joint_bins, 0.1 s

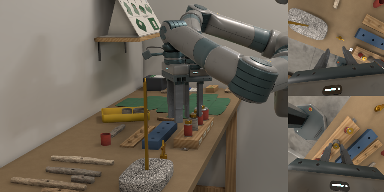R joints 112 -11 -97 98 110 -76 162, 406 202 893, 0 0 -100, 84 54 0, 35. L joints 106 83 -84 125 -75 107 -104, 405 462 943, 0 0 -100, 53 -85 0, 55. Torso joints 557. Base. Camera 47 1859 1290, 31 -93 -19, -95 -31 -2

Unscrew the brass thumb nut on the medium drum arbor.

128 128 128 128 128 128 128 0 128 128 128 128 128 128 128 109 128 128 128 128
